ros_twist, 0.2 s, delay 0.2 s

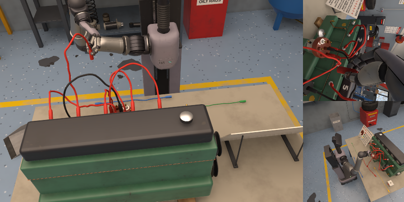R 404 -349 457, 55 -32 -77, 52 85 2, 7, tips 13 36 104, 19 56 106, 4 56 106, -8 32 49. Base. Camera 1331 -174 1102, -69 5 -72, 11 99 -4

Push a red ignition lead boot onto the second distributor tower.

twist: {linear: {x: 0.039, y: 0.201, z: -0.054}, angular: {x: -0.03, y: 0.00, z: -0.36}}
gripper: {position: 0.000}
thumb: {thumb_x: 0.000, thumb_y: 0.000, thumb_z: 0.000}
index: {index_x: 0.000, index_y: 0.000, index_z: 0.000}
middle: {middle_x: 0.000, middle_y: 0.000, middle_z: 0.000}
ring: {ring_x: 0.000, ring_y: 0.000, ring_z: 0.000}
cmd_vel: {linear: {x: 0.000, y: 0.000}, angular: {z: 0.00}}
